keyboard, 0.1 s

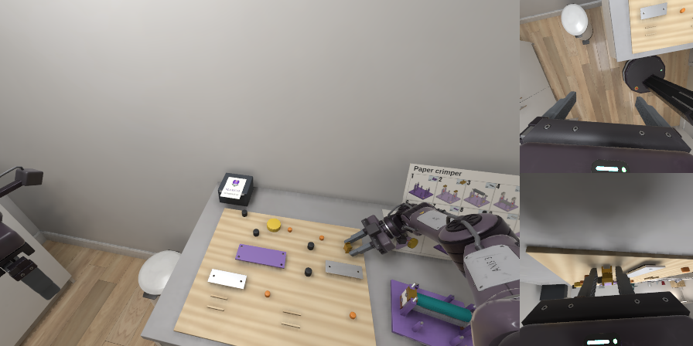R 305 714 467, -76 64 -9, 12 0 -99, 33. L -385 388 203, 0 100 0, 89 0 -45, 110. Base. Camera 739, 0 64 77, 100 0 0

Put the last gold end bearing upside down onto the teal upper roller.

R> r1 l1
